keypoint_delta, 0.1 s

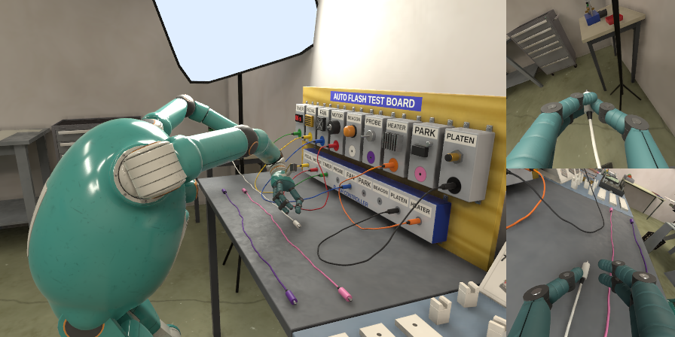R 120 412 1060, 23 53 -82, -81 -36 -46, 21, tips 0 -20 146, 12 19 146, -12 19 147. L -113 391 1721, -32 53 78, 92 35 14, 0, tips 0 8 145, 12 1 143, -12 -14 148. Base. Camera 462, 0 25 97, 100 2 0

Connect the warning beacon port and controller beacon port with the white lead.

R503501503506502504499498499t500500500i500500500m500500500 Lt500489495i500503498m500518493 B500500500
